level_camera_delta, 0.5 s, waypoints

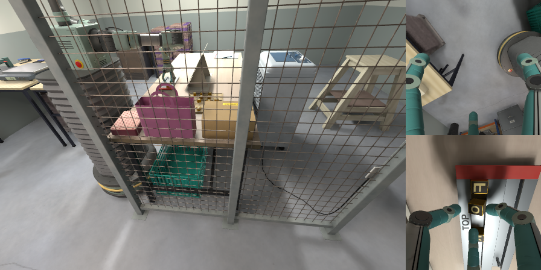R -298 533 1387, 0 100 0, -80 0 60, 46, tips 0 -31 147, 27 16 147, -27 16 146. L -1071 309 1575, 0 100 0, 99 0 -17, 142, tips 0 82 147, 71 -41 147, -71 -41 147. Base. Camera 579, -3 63 78, 100 5 0

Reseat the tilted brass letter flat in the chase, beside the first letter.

R493511494500500500501t500499501i500500500m500500500 L500500500500500500500 B500500500
